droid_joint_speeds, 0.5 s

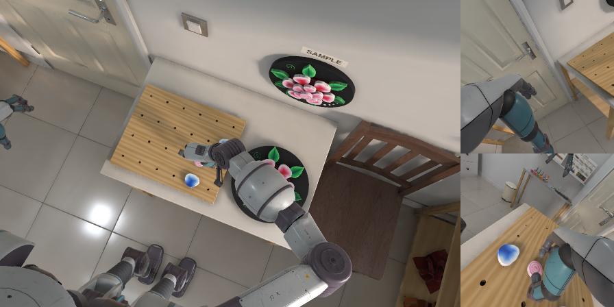R joints 65 46 -86 105 85 -45 -40, 523 -55 42, 1 0 -100, 0 100 0, 25, tips 24 26 133, 25 89 135, 9 54 93. L joints 48 114 -72 133 47 -26 53, 379 521 235, 1 0 -100, -100 0 -1, 119, tips 22 14 152, 30 -130 154, 6 -130 154. Torso joints 562. Base. Camera 288 -267 1412, 21 8 -97, 36 -93 0

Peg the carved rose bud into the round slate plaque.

[-0.03, -0.03, -0.01, -0.05, 0.00, 0.01, -0.01, 0.79, 0.000, 0.000, 0.000, 0.000, 0.000, 0.000, 0.000, 0.000, 0.000, 0.00, 0.00, 0.00, 0.00, 0.00, 0.00, 0.00, 0.00, 0.000, 0.000, 0.000, 0.000, 0.000, 0.000, 0.000, 0.000, 0.000, 0.000, 0.000, 0.000, 0.000]
